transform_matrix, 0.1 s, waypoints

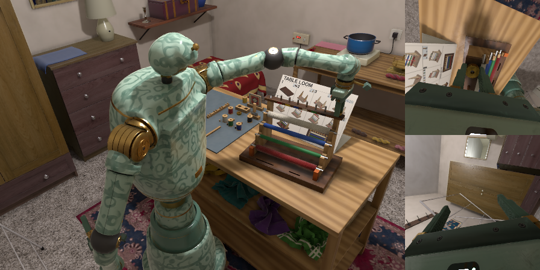R -229 -271 787, -80 45 40, -14 51 -85, 110. L 601 459 1068, 1 0 -100, -26 -96 0, 27. Base. Camera 627 -808 1767, -40 73 -56, 90 44 -7
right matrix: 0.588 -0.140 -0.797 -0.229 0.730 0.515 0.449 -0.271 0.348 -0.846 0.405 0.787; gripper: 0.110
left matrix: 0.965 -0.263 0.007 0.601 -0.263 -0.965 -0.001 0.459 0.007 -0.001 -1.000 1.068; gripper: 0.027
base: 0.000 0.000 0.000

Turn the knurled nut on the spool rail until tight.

right matrix: 0.586 -0.133 -0.799 -0.229 0.729 0.516 0.449 -0.271 0.353 -0.846 0.400 0.786
left matrix: 0.969 -0.248 0.004 0.600 -0.248 -0.969 0.002 0.459 0.004 -0.003 -1.000 1.067; gripper: 0.038
